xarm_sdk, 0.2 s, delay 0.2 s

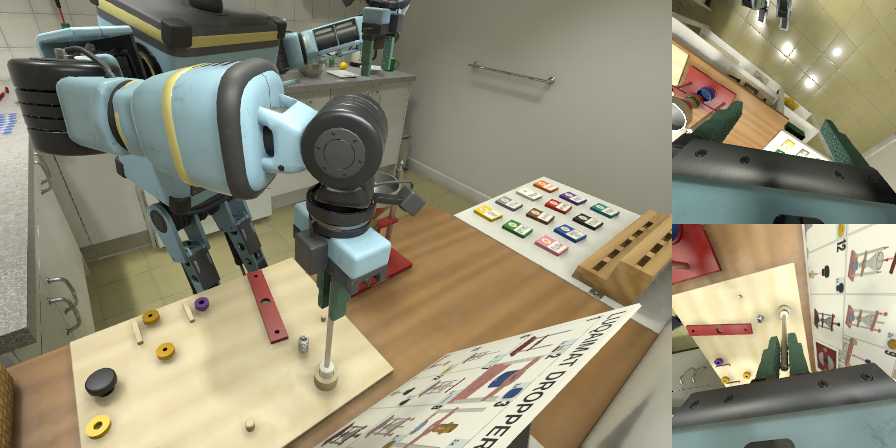R 601 -375 174, 0 -1 -100, 91 -42 0, 13. L 389 190 349, 0 0 -100, 0 100 0, 110. Base. Camera 730 -638 488, -37 74 -56, 87 49 6
right.set_servo_cartesian([601.3, -375.4, 174.0, -180.0, 0.4, 65.3])
right.set_gripper_position(97)
left.set_servo_cartesian([389.5, 190.2, 349.2, -179.9, 0.1, -179.9])
left.set_gripper_position(850)
base.move(0.0, 0.0, 0.0)

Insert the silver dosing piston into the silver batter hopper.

right.set_servo_cartesian([601.4, -375.5, 181.6, -180.0, 0.4, 65.3])
right.set_gripper_position(3)
left.set_servo_cartesian([389.3, 190.2, 349.4, -180.0, 0.1, -179.9])
